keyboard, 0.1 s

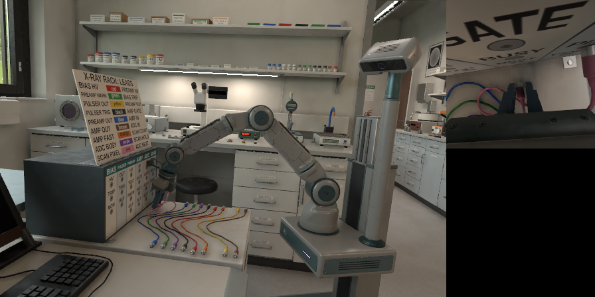R -241 414 1171, -30 95 7, 22 0 98, 17. Base. Camera 439, 1 15 99, 100 -6 0

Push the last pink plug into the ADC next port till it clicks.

> d1 l1
